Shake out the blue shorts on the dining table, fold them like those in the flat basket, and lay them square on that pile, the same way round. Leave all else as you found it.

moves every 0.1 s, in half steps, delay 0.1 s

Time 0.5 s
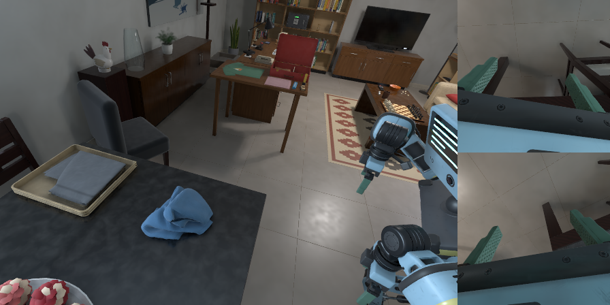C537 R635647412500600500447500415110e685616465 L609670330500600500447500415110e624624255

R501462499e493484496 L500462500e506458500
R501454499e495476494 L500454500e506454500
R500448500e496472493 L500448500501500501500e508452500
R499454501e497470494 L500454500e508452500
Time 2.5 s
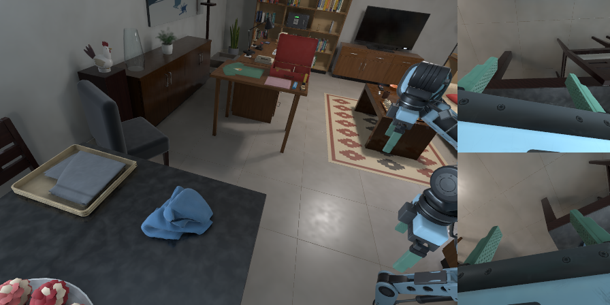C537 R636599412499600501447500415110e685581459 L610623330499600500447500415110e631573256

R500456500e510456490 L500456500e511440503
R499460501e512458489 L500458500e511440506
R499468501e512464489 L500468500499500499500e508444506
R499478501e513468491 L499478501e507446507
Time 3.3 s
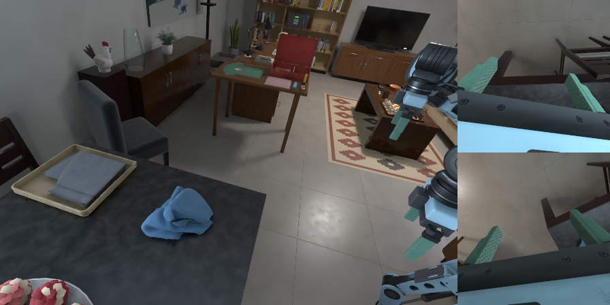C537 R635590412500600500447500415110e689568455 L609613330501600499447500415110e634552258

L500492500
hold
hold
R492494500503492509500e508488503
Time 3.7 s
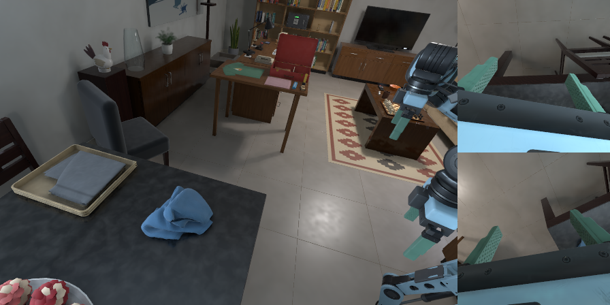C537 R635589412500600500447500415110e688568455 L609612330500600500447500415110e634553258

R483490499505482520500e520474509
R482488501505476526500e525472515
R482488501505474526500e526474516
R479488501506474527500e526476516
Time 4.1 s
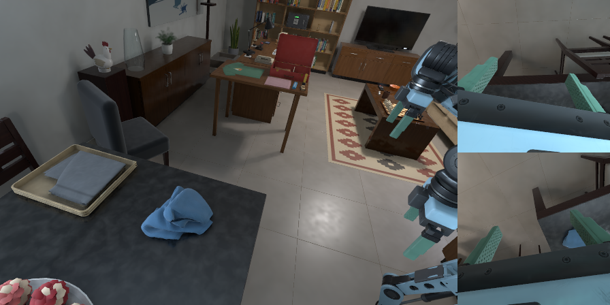C537 R632587412485599502459496409110e692564457 L609612330500600500447500415110e634552258

R479488501506476527500e526478516
R479486501505476526500e522484515
R480486499505476526500e516498518
R480486499506476527500
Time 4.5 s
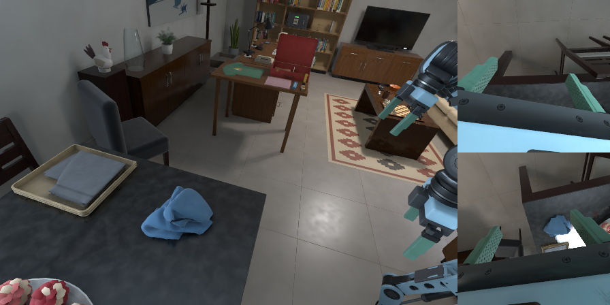C537 R627585413466594502479494403110e697560460 L609612330500600500447500415110e634553258

R479490501505476526500
R480486499505474526500
R482486498505476526500
R482486498506476527500
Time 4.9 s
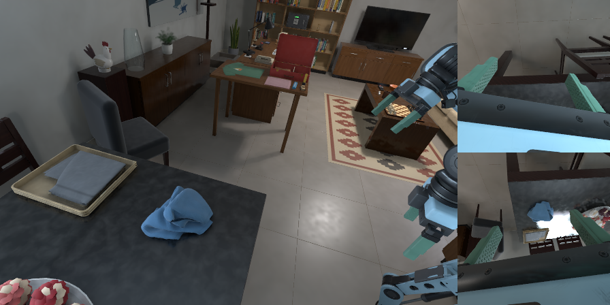C537 R623582412448585497499496400110e700562465 L609612330500600500447500415110e634553258

R482486498505476526500
R487492498504484516500
R494496500501494507500 L500500500
hold
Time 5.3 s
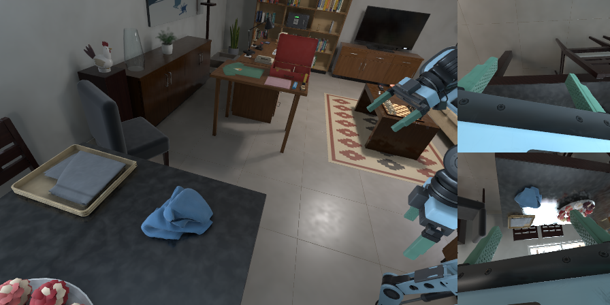C537 R619580412437577492513500401110e702566469 L609612330500600500447500415110e634553258

hold
hold
B502499500
B505497500
B509494500
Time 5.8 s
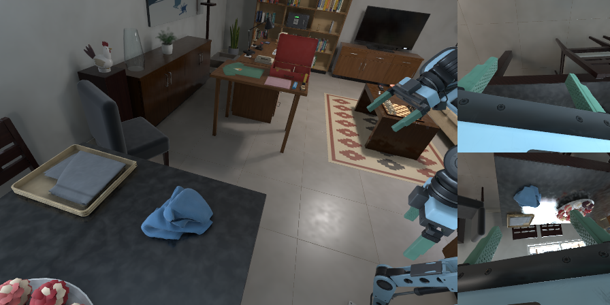C537 R619580412436576491513500401110e702566469 L609612330500600500447500415110e634553258

B514491500
B519489500
B523487500
B527484500
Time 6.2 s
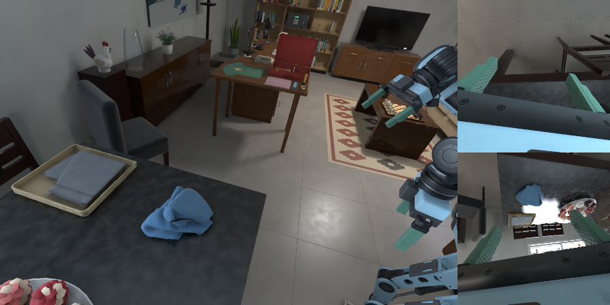C537 R617580418436576491513500401110e699566476 L606612336500600500447500415110e631553264

B531482500
B534480500
B537477500
B541475500
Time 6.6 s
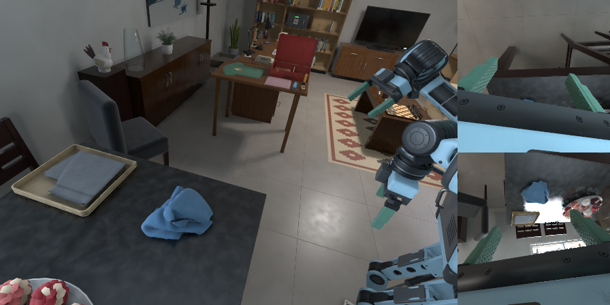C537 R609580432436576491513500401110e692566489 L599612350500600500447500415110e624553278

B545473500
B548472500
B550470500
B553468500
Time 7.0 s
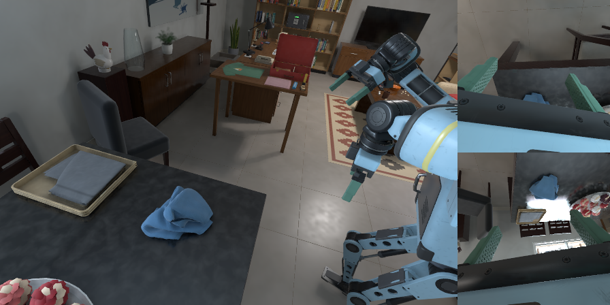C537 R599580452436576491513500401110e682566510 L589612370500600500447500415110e614553298

B555467500
B557466500
B559465500
B560464500
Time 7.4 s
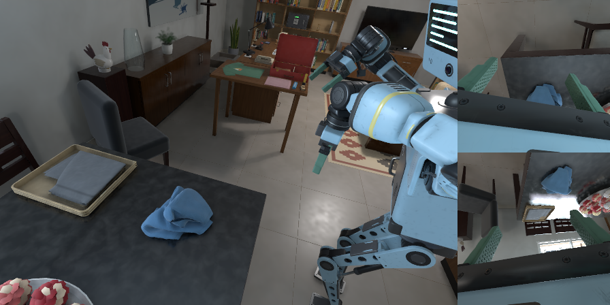C537 R586580477436576491513500401110e669566535 L576612396500600500447500415110e601553323

B561464500
B562463500
B563462500
B563462500
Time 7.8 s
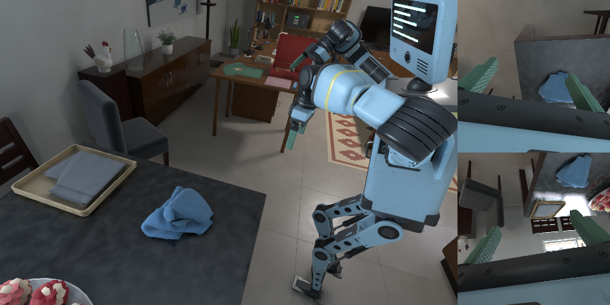C537 R572580506436576491513500401110e655566563 L562612424500600500447500415110e587553351

B563463500
B562463500
B561463500
B561464500
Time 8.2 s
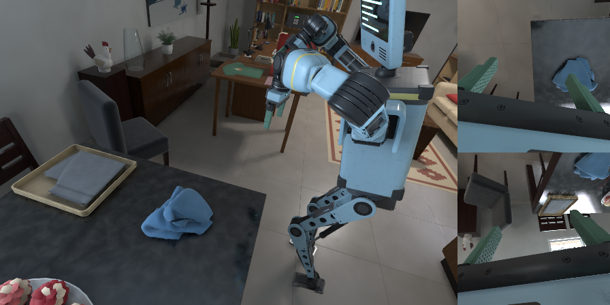C537 R557580535436577491513500401110e640566592 L547612453500600500447500415110e572553381

B560465500
B558465500
B556466500
B554467500
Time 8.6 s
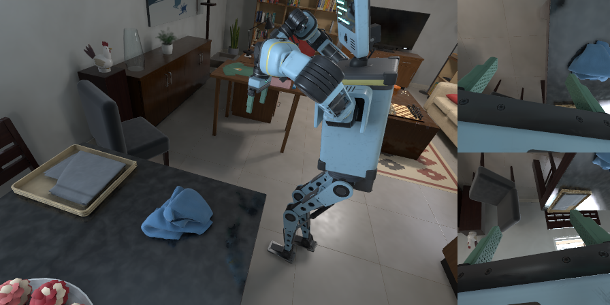C537 R543580562436577491513500401110e626566620 L533612481500600500447500415110e558553408

B551469500
R501500499 B549471500
B547473500
B543475500
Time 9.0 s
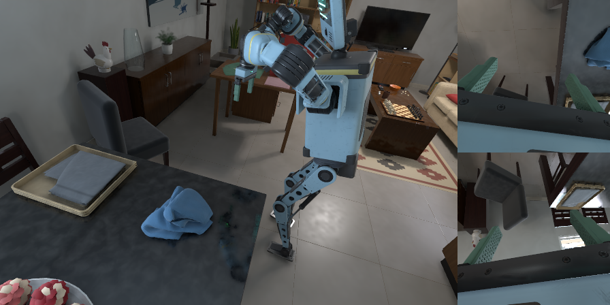C537 R531580587436576491513500401110e614566644 L521612505500600500447500415110e546553432

B539476500
B536478500
B533481500
B529483500
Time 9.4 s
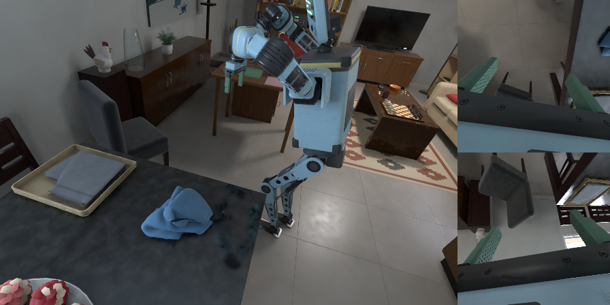C537 R522580605436577491513500401110e605566662 L511612523500600499447500415110e537553451

B524485500
B520488500
B516490500
B512493500
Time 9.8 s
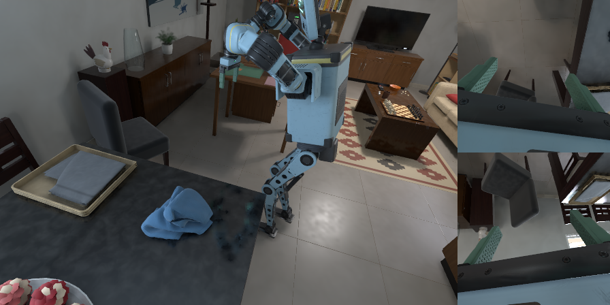C537 R516580617436577491513500401110e599566674 L505612535500600499447500415110e531553462

B508496500
B504498500
B502499503
B504499507
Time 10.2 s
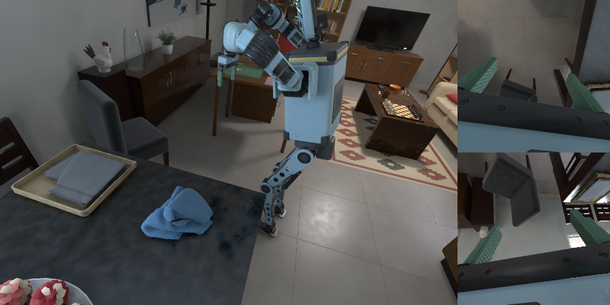C537 R513580621436577491513500401110e597566678 L503612539500600499447500415110e528553466

B508498513
B512497519
B515497526
B518496531
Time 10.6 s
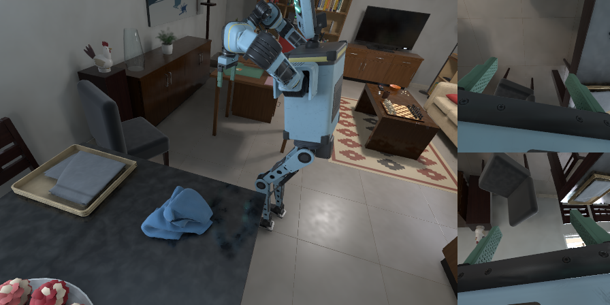C537 R510580619436576489517500401110e590566679 L502612536500600500450500413110e530553465

B522495537
B525495542
B528495547
B530494551
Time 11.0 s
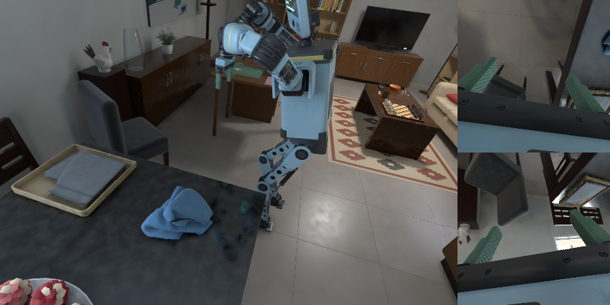C537 R497580612438576482528500404110e570566682 L499612530500600500460500408110e534553462

B533493557
B536493561
B539493565
B541493569
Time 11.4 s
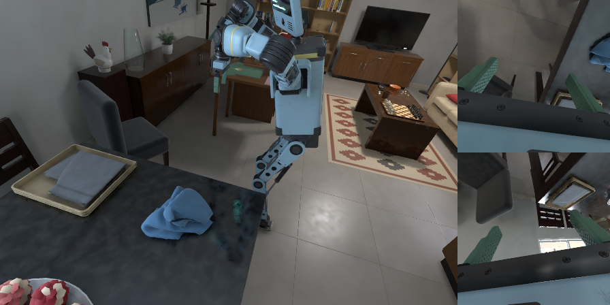C537 R480580601442576472544500410110e540566681 L495612520500600500476500403110e542553459

B542493572
B544492575
B546492577
B547492579
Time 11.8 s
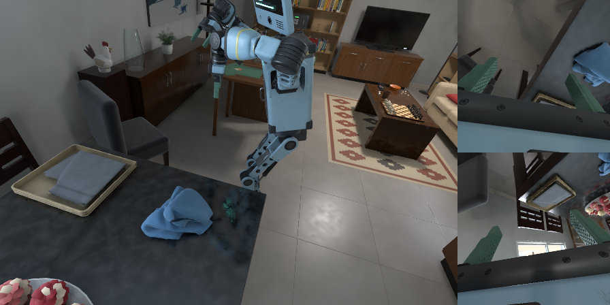C537 R460580581450577460563500422110e501566673 L493612505500600500498500400110e552553456

B548492581
B549492583
B550492584
B550492584
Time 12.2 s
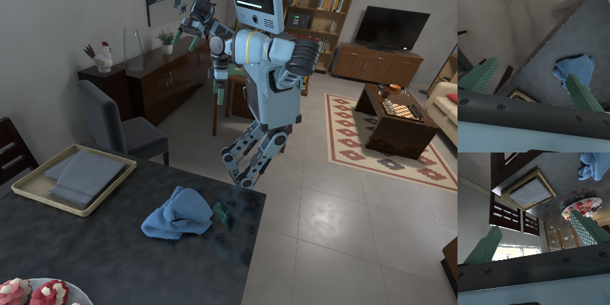C537 R443580554461577448580500440110e461566653 L495612489500600500523500403110e564553456

B550492584
B549492583
B548492582
B548492582
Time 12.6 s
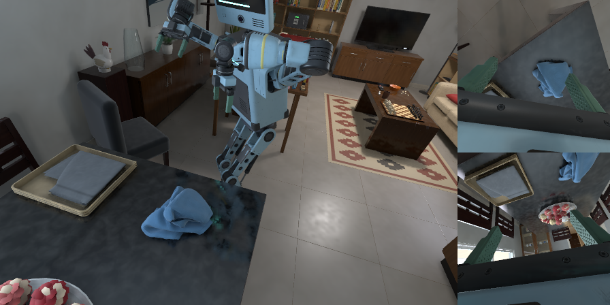C537 R434580523476577440593500462110e426566623 L500612473500600500547500412110e576553459

B547492580
B546492577
B545492575
B543492572
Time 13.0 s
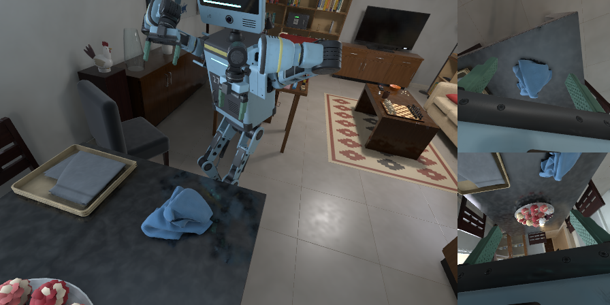C537 R433580492491577436599500486110e400566587 L509612460500600500567500426110e586553464

B540493569
B538493565
B536493561
B533494556
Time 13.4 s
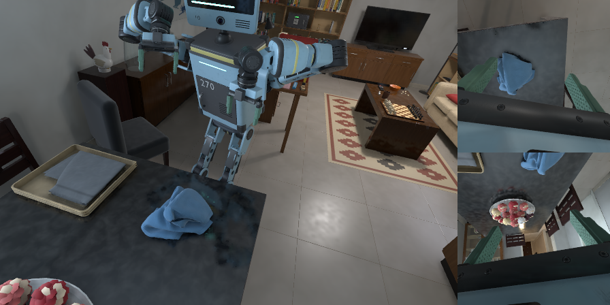C537 R438580465505577436600500508110e386566551 L520612450500600500581500442110e594553471

B531494552
B528494547
B525495543
B522496537
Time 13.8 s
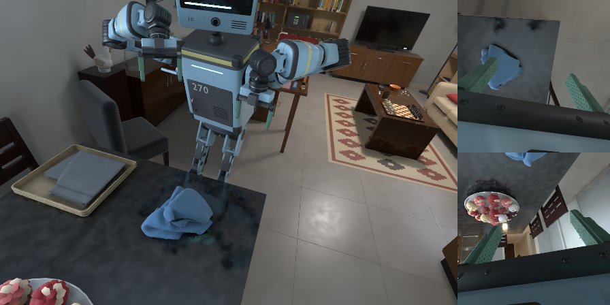C537 R446580446515577438597500524110e381566522 L529612444500600500590500456110e598553477

B518496531
B514496525
B511497520
B508498514
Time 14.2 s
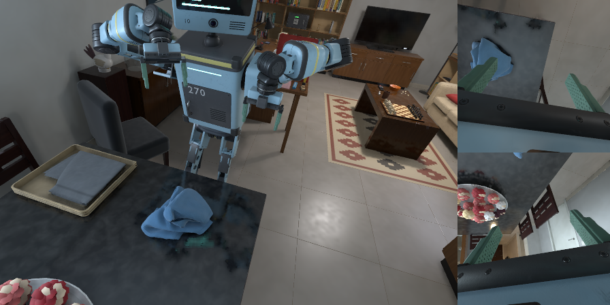C537 R453580435522577439594500534110e380566505 L535612442500600500594500465110e601553482

B505499508
hold
hold
hold
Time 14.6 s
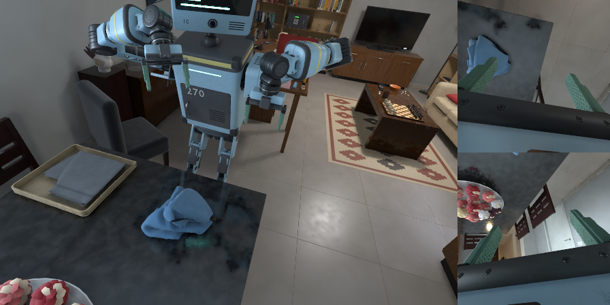C537 R455580432523577440593500536110e380566499 L537612441500600500595500468110e601553483

hold
hold
R469526510511508500500
R436550525523518501500
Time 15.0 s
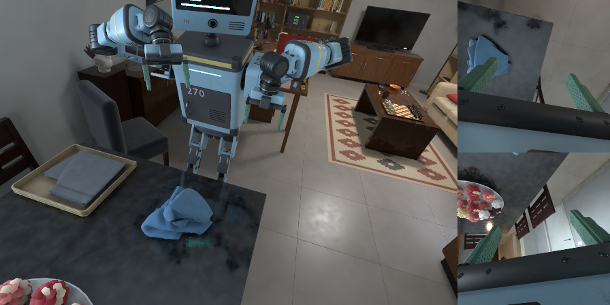C537 R455580432523576440593500536110e380566500 L537612441500600500595500468110e601553483

R421558530528522501500
R423558529528520501500
R426558529528520501500
R427558530530522502500
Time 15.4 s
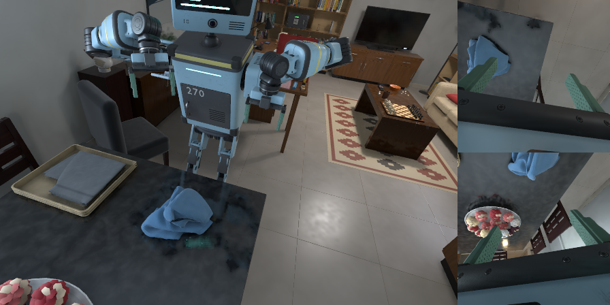C537 R439592438515587453597495522110e371570504 L536612441500600500595500468110e601553483

R427556530530522502500
R426556529528520501500
R426556529528520501500e469520526
R427554530528522501500
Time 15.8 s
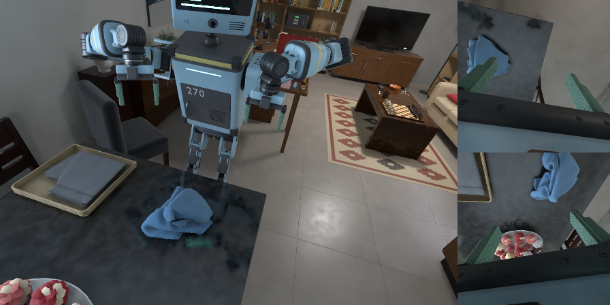C537 R423605445508595471600493504110e364576509 L537612441500600500595500468110e601553483

R427554530528522501500
R428556529528520501500
R427556530528520501500
R427554530527520502500
